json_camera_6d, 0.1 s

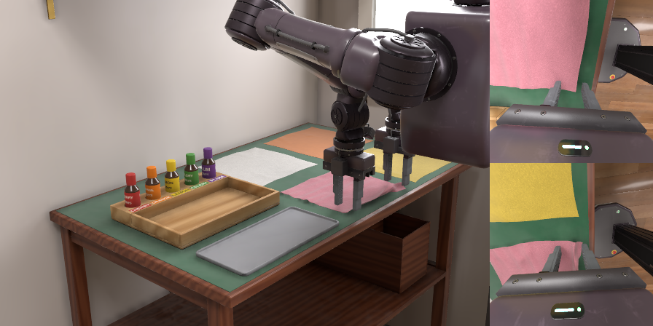R 378 38 1616, 3 95 32, 71 21 -67, 40. L 235 89 1482, 3 94 33, 71 21 -67, 40. Base. Camera 598, -3 -94 -33
{"right": {"position": [0.378, 0.038, 1.616], "rotation": [0.702, -0.248, 0.667, 0.712, 0.211, -0.670], "gripper": 0.040}, "left": {"position": [0.235, 0.089, 1.482], "rotation": [0.701, -0.255, 0.667, 0.713, 0.211, -0.668], "gripper": 0.040}, "base": [0.000, 0.000, 0.000]}

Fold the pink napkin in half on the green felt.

{"right": {"position": [0.374, 0.018, 1.613], "rotation": [0.702, -0.248, 0.668, 0.712, 0.211, -0.670], "gripper": 0.037}, "left": {"position": [0.232, 0.070, 1.478], "rotation": [0.701, -0.244, 0.670, 0.713, 0.215, -0.667], "gripper": 0.037}, "base": [0.000, 0.000, 0.000]}
